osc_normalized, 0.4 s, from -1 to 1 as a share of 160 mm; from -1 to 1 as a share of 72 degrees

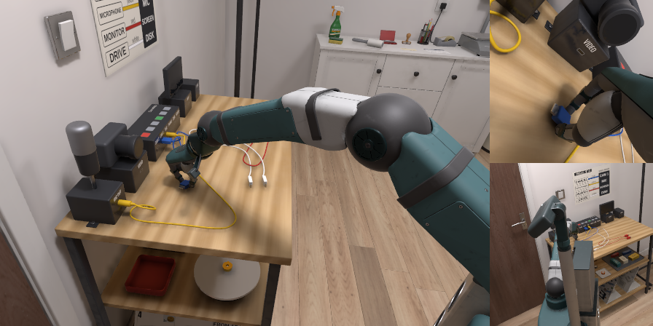R 55 -751 15, -20 -6 -98, 26 -97 1, 8, tips 15 30 124, 15 62 126, 7 44 65. Base. Camera 438 -185 525, -61 -57 -55, -70 71 5

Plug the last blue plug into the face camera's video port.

[-0.012, 0.002, 0.003, 0.011, -0.182, -0.253, 1.00, 0.000, 0.000, 0.000, -0.005, 0.011, 0.001, 0.000, 0.001, 0.010, 0.000, 0.000, 0.000]
